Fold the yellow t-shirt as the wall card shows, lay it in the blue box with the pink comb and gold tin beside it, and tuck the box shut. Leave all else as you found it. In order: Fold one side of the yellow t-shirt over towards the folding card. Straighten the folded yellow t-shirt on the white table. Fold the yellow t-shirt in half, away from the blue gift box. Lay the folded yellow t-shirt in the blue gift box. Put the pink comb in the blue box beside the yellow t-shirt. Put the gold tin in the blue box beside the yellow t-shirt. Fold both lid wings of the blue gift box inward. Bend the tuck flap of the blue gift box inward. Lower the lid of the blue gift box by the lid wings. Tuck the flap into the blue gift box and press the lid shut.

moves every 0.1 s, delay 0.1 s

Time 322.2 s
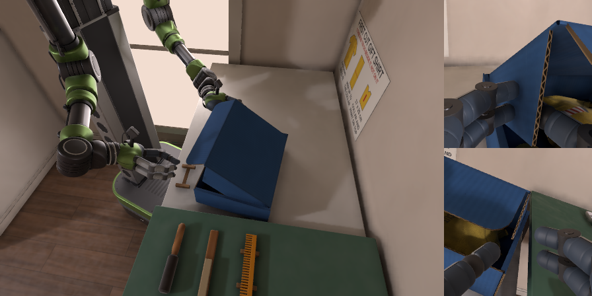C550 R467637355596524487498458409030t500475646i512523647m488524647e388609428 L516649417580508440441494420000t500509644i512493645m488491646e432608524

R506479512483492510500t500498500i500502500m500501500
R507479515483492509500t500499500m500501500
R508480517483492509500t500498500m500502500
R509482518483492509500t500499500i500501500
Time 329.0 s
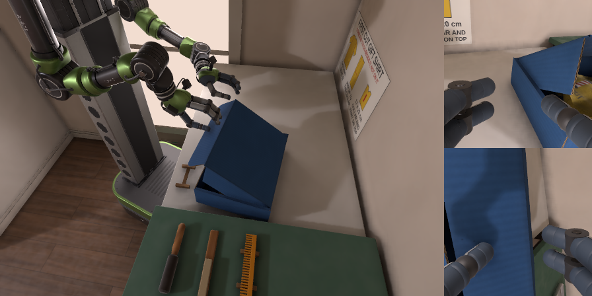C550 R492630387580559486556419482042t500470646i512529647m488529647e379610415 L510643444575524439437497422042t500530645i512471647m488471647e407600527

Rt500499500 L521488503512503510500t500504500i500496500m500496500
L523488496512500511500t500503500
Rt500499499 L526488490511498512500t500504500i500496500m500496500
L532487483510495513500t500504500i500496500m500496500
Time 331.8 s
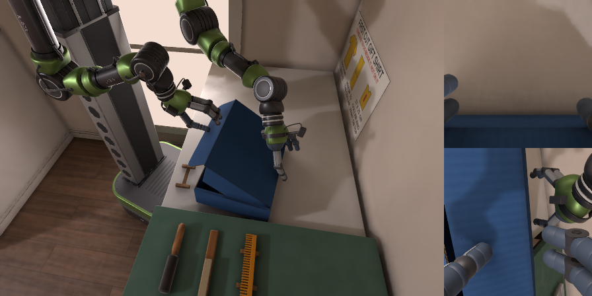C550 R492630387580559486556419481043t500469646i512529647m488529647e378610415 L552660373545588485461504408104t500561646i512440647m488440647e481592464

L499510499
hold
Rt500500499
L499499501
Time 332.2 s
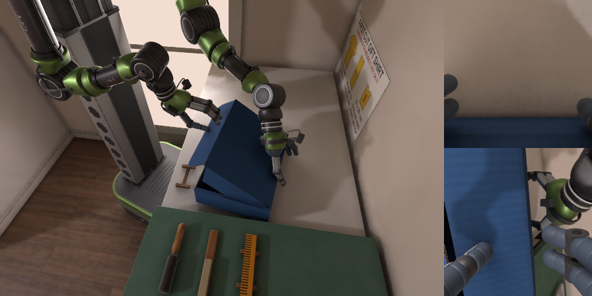C550 R492630387580559486556419481043t500469646i512529647m488529647e378610415 L552663373545588485461504408104t500561646i512440647m488440647e482591463

hold
hold
hold
Rt500499500
L499498501t500501500
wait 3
R501502501i500501500m500501500 Li500498500m500498500
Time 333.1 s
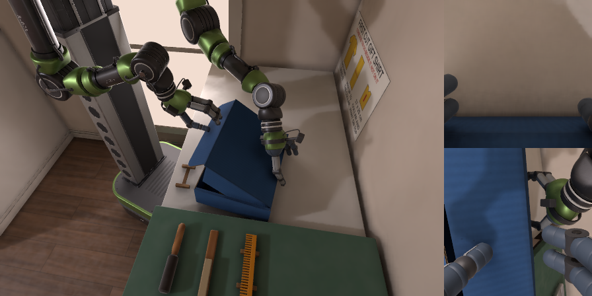C550 R492630387580559486556419481043t500469645i512529647m488529647e379610415 L552663373545588485461504408105t500562646i512440647m488440647e482592463

R502505500501500501500 Lt500501500
R504508499501500502500
R505509499t500498501i500501500 Lt500502500i500498500m500498500
R505509499501500502500t500497501
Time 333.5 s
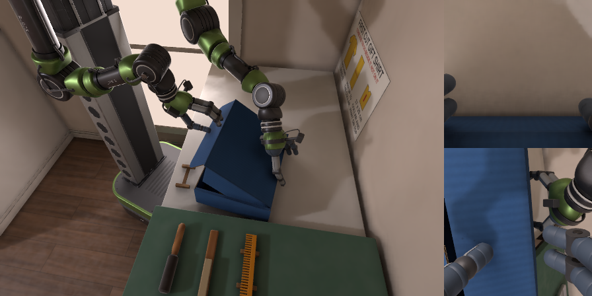C550 R493632387579560487557420481043t500469645i512530647m488530647e380610415 L552663373545588485461504408108t500563646i512438647m488438647e482592463

R505508499500500502500
R505508499501500502500
R506507499500500502500t500498501m500501500
R505508499
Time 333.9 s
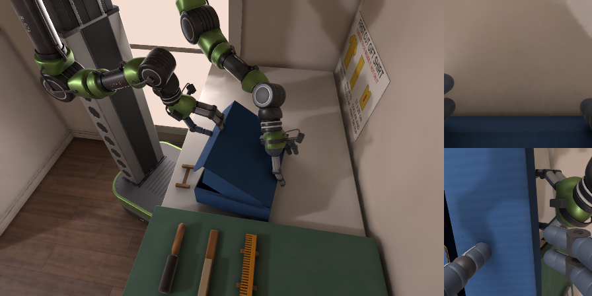C550 R494634386577562487559422480045t500468646i512530647m488530647e382610414 L552663373545588485461504408110t500564646i512437647m488437647e482592463

R505509499500500501500
R504509499501500501500t500499500
R505509499501500501500i500501500
R504509499 Lt500499500
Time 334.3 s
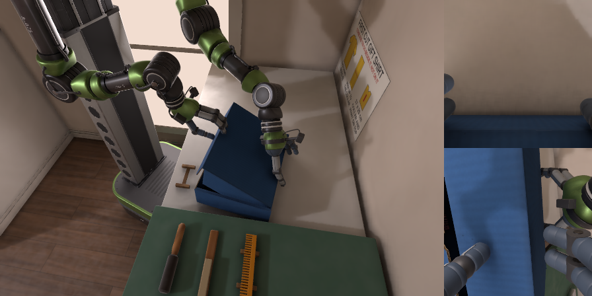C550 R496638386576564487561423480047t500467646i512531647m488531647e384610414 L552663373545588485461504408111t500564646i512437647m488437647e482592463

R503509500500500501500 Lt500495501i500502500m500502500
R502510500500500501500 Lt500492502i500505501m500505501
R501510500500500501500i500501500m500501500 Lt500491501i500506501m500506501
R501510500500500501500 Lt500495501m500504501
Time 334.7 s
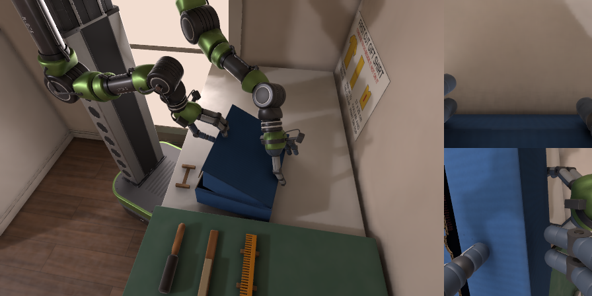C550 R497641386575565488562424479048t500466646i512531647m488531647e385611413 L552663372545588485461504408101t500559647i512441648m488440648e482591463

R500510500500500501500t500500499 Lt500500499i500501500m500501500
R501510500500500501500t500501499 Lt500503499i500498499m500499499
R501509500500500501500 Lt500503499i500497499m500498499
R500506500 L499500501t500503500
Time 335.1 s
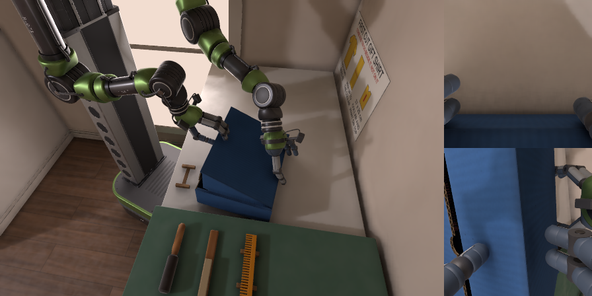C550 R497644386574566488564426479048t500466645i512532647m488532647e386611413 L552663373545588485461504408101t500559646i512441647m488441647e482591463

R500503501 Lt500503500i500498500m500498500
Lt500503500i500498500m500498500
Rt500501501
hold
R501500500 Lm500499500
hold
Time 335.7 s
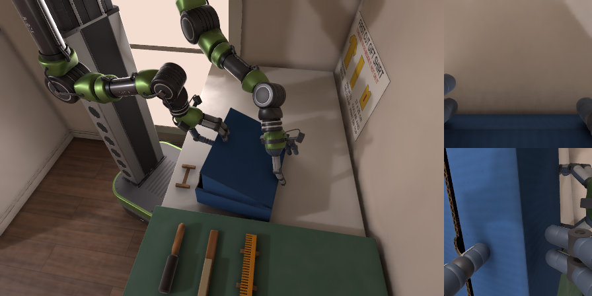C550 R497645386573567488564426479048t500467645i512532647m488532647e386611413 L552663373545588485461504408106t500561646i512438647m488439647e482592463

R502501500 Lt500502499
R503502500
R503503499500500500500 Li500499500
R503504499
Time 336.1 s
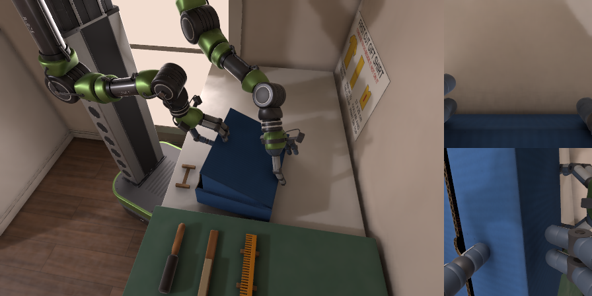C550 R497645386573567488564426479048t500467645i512532647m488532647e386611413 L552663373545588485461504408106t500561646i512438647m488438647e482592463

R502506500
R502508500500500500500t500500501i500501500m500501500 Lt500502500
R501509500
R501509500501500501500
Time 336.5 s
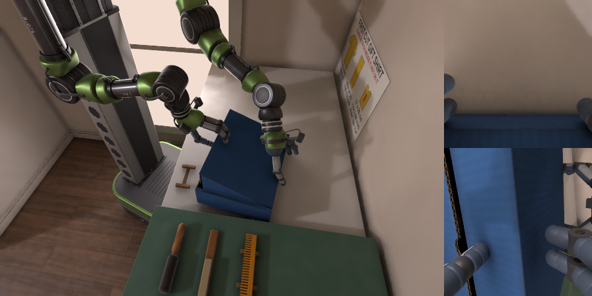C550 R497647385573568488565427479048t500466646i512532647m488532647e386611413 L552663373545588485461504408107t500561646i512438647m488438647e482591463

R501508500t500501500
R501507500
R501506500500500500500
R501504500
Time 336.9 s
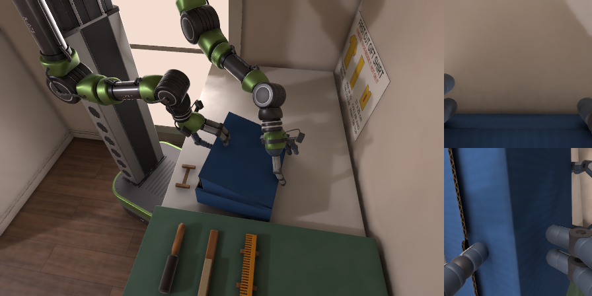C550 R497651385572569489566428478050t500465646i512532647m488532647e387611413 L552663373545588485461504408107t500562646i512438647m488438647e482591463

Rt500502499
hold
hold
hold
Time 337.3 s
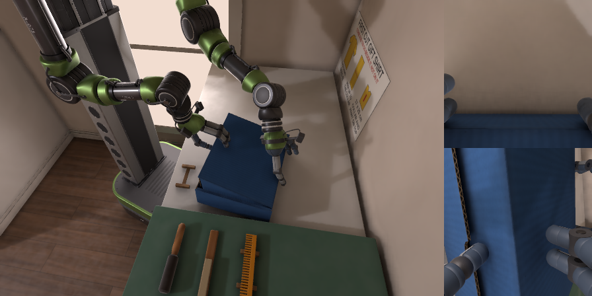C550 R497652385571569489566428478049t500466645i512532647m488532647e387611413 L552663373545588485461504408107t500562646i512438647m488438647e482592463

R498500501500501501500t500501500i500502500m500502500
R494500503t500498500i500504500m500504500
R491502504500500502500
R490503504t500496501i500504500m500504500
R491505504501500501500
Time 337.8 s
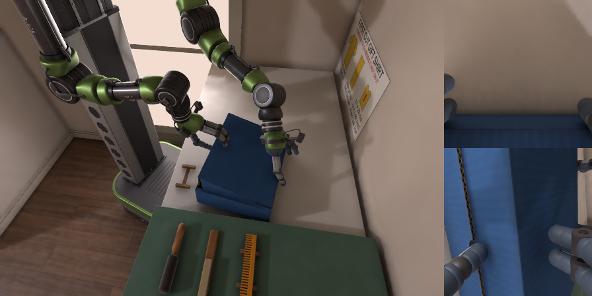C550 R496652386570570489567429478053t500464645i512535647m488535647e386611413 L552663373545588485461504408107t500562646i512438647m488438647e482592463

R492507503501500501500t500498500
R494510503
R495512502t500499500 Li500501500
R496514502t500499500
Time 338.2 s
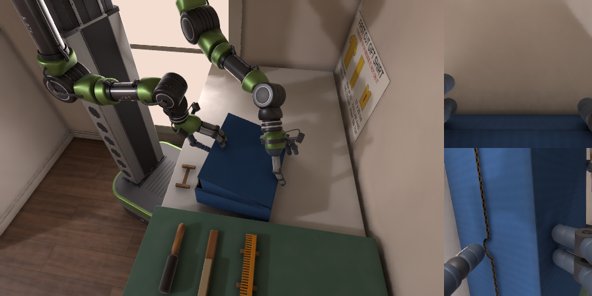C550 R493655387569571490568430477060t500462645i512538647m488539647e384610414 L552663373545588485461504408107t500562646i512438647m488438647e482592463

R497515501
R498515501
R498514501
R498513501i500500499m500498499 Li500499500
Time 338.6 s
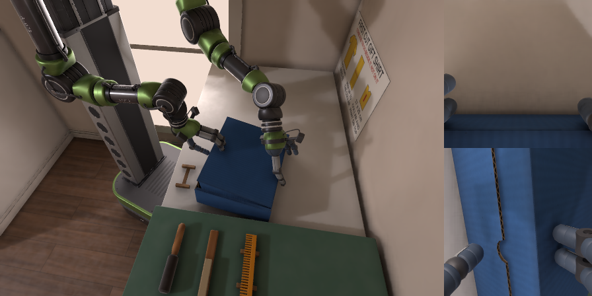C550 R492659387569571490568430477061t500461646i512538647m488539647e383610414 L552663373545588485461504408107t500562646i512438647m488438647e482592463

R498511501
R499509501
R499508501t500499500
R499506501i500500501
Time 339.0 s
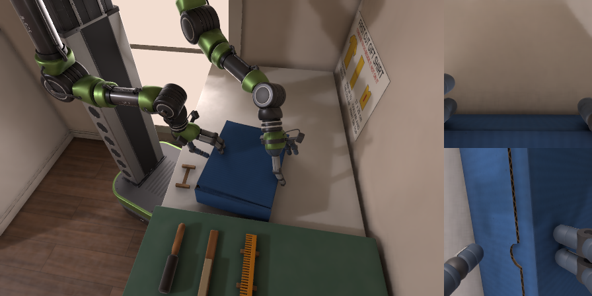C550 R492663387569571490568430477061t500461646i512539646m488540646e382610414 L552663373545588485461504408107t500562646i512438647m488438647e482592463

R499505501m500497500 Li500501500
Lt500500499
hold
Rm500496501
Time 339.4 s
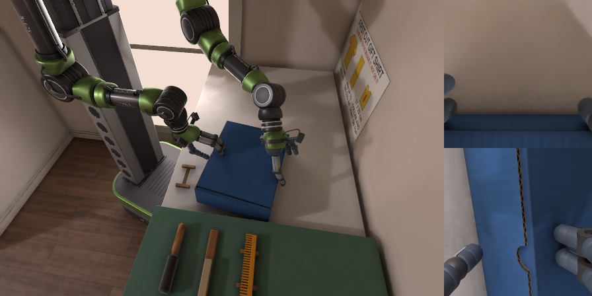C550 R492665387570571490568430477062t500460646i512539647m488540646e382610414 L552663373545588485461504408106t500562645i512438647m488438647e482592463

hold
Li500499500
Rm500496500 Lt500502501
hold
Rm500496500
R500501501
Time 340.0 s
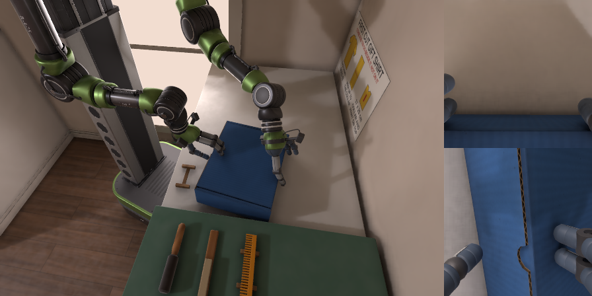C550 R492665387569571490568430477062t500460646i512539647m488539647e382610414 L552663373545588485461504408108t500563646i512438647m488438647e482592463

R500502501 Lt500497500i500503500m500502500
Lt500493501i500506501m500505501
R499502501 Lt500493501
Lt500497500i500502500m500502500
Lt500501500i500499500m500500499
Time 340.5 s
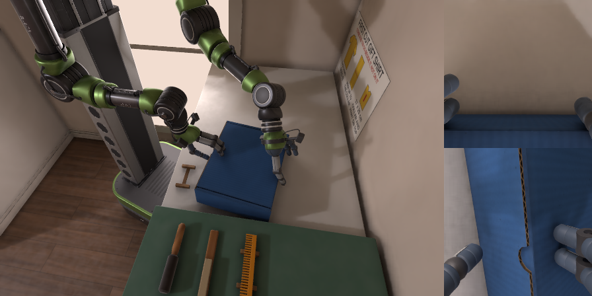C550 R492665387570571490568430477062t500460646i512539647m488540647e382610414 L552663373545588485461504408100t500558647i512442648m488441648e482592463

Lt500503499i500497499m500498499
Ri500500499
Rm500495499 Lt500503499i500497499m500498500
R500500500t500499500 L500499501m500498500
R499493501 L502497500m500498500
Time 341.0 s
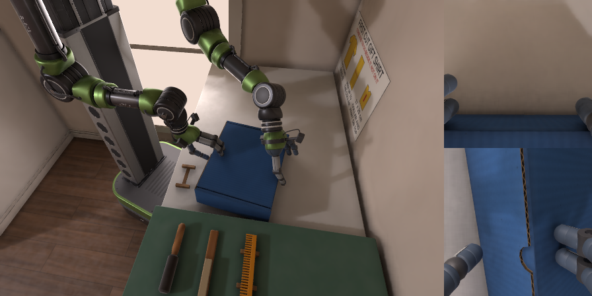C550 R492665387570571490568430477062t500460646i512539646m488540647e382610414 L552663373545588485461504408104t500561646i512439647m488440647e482592463

R498486501t500497500i500502500m500497500 L504492499t500503500i500498500m500497500
R496481502 L504483500t500504500i500497500
R495480502t500497500i500504501m500505501 L503475502t500504500i500497500m500497500
R495480501t500497500i500504500m500506500 L502470505
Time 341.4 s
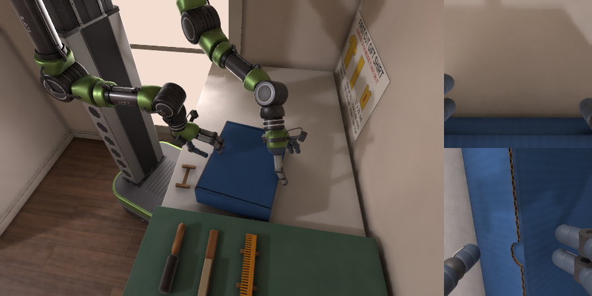C550 R491661387569571490568431477065t500457646i512541646m488538646e381610414 L553659372545588485461504408112t500565646i512436647m488437647e482592463

R495479501t500497500i500503500m500506500 L502469507t500502500i500498500m500498500
R495478500t500496500i500504500m500506500 L502471510499501499500
R495477499m500505500 L502474512499501498500t500501500i500498500m500498500
R495477497500500499500t500494500i500506500m500506500 L501476515498501496500t500501500
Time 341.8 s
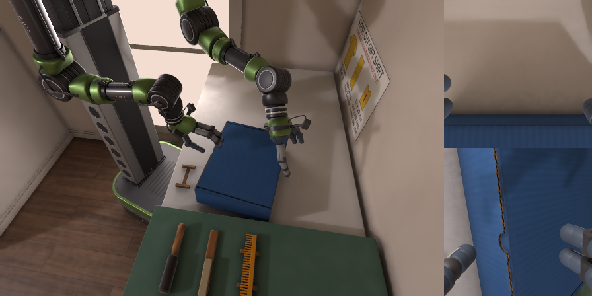C550 R489653387569571490568431477075t500453646i512546647m488545647e380610415 L554649375546588484461504408116t500567646i512434647m488434647e480594467

R495477496499500498500t500496500i500504500 L499476518497501496500t500502500i500498500m500498500
R495477494499499497500t500494500i500507500m500506500 L497476523497501495500
R494476493499499497500i500504500 L496476527497501495500t500502500i500498500m500498500
R493476490499499496500t500493500i500507500m500507500 L495477532497501495500i500499500
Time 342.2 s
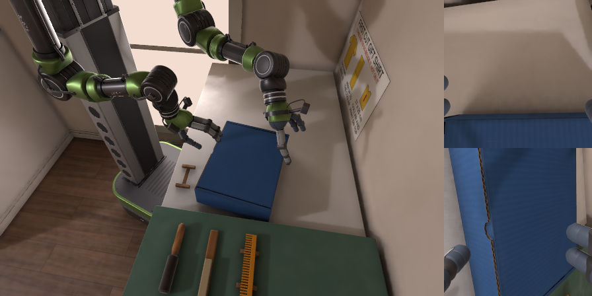C550 R488646385571570490567429478087t500447646i512552647m488552647e380610416 L553641382550584481460503409121t500569646i512432647m488432647e476599474

R493476488499499496500t500496500i500504500m500504500 L494478536497501495500t500502500i500498500m500498500
R492477486499499496500t500493500i500507500m500507500 L492480540497501495500t500501500i500499500m500499500
R491477484499499496500t500496500i500504500 L490481544497501495500t500502500i500498500m500499500
R490478482500500496500t500493500i500507500m500508500 L489483547497501495500t500501500i500499500m500499500
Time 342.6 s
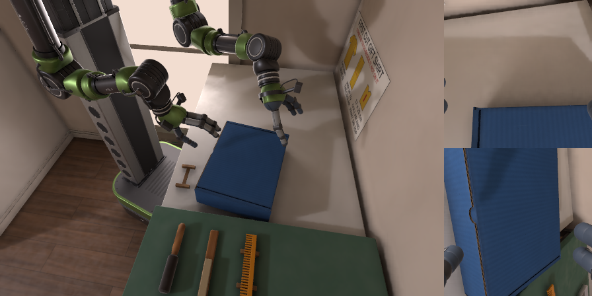C550 R485638380574566490563425479101t500440646i512558647m488558647e379610417 L551634394554581477458502409125t500571645i512430646m488430647e469605484

R490479481500500496500m500504500 L488484550497501495500t500502500i500498500m500498500
R490480480499500496500t500493500i500507500m500507500 L487487553497501495500t500501500i500499500
R490481479499499496500m500504500 L486489554497501495500t500501500i500499500
R489483478499499497500t500494500i500506500m500506500 L486491555497501496500t500501500m500499500
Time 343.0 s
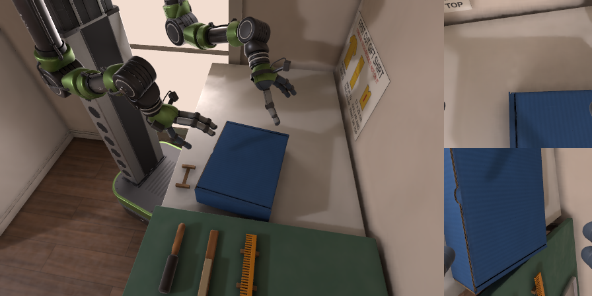C550 R482631374577563491560423480116t500433646i512566647m488566647e380610419 L547629411559576473457501410126t500573645i512428646m488428647e459609497

R489484478499499497500i500504500m500504500 L486492554497501496500t500501500i500499500m500499500
R489486478499500497500t500495500i500505500m500505500 L486494553498501496500t500501500
R489488480500500497500t500496500i500504500m500504500 L486496551498501496500t500501500i500499500m500499500
R490489481500500497500t500496500i500503500m500503500 L486497548498501497500
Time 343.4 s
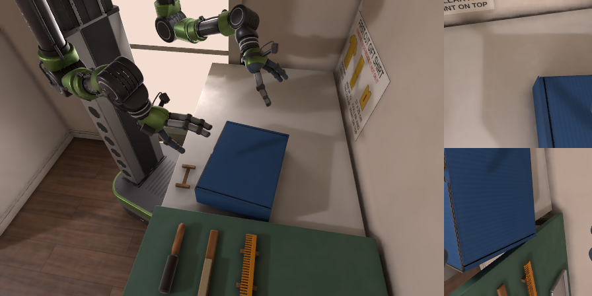C550 R479627367579560491558421481126t500428646i512572647m488571647e382610419 L543627427561573470456500410126t500574645i512427646m488427647e450611505

R491490483t500498500m500502500 L488498543498500497500
R494493488i500501500 L491499530499500498500
R497497494499500499500
R499499498
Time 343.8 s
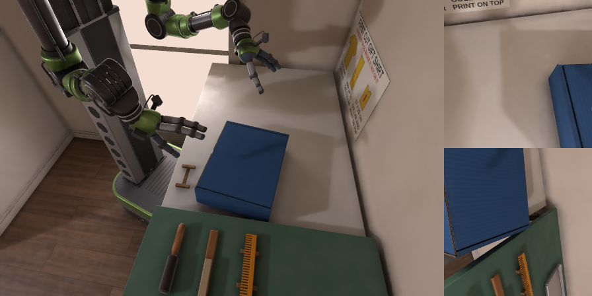C550 R477624361581558491556419481126t500425646i512574647m488574647e385610419 L539626440563571468455500411126t500575645i512426646m488426646e438610512

hold
hold
hold
hold
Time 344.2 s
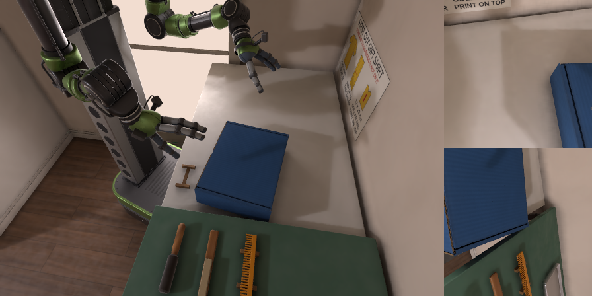C550 R477624361581558491556419481126t500425646i512574647m488574647e385610419 L539627440563571468455500410126t500575645i512426646m488426646e438610512

hold
R498500501
hold
hold
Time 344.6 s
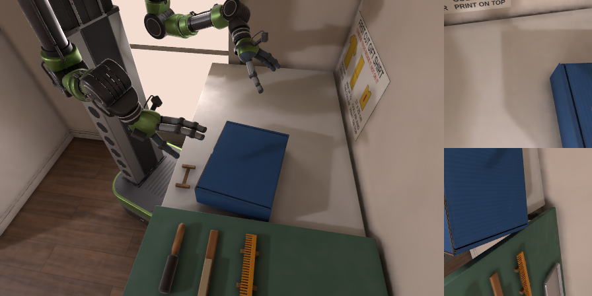C550 R477624361581558491556419481126t500425646i512574647m488574647e385610419 L539627440563571468456500410126t500575645i512426646m488426646e438610512

hold
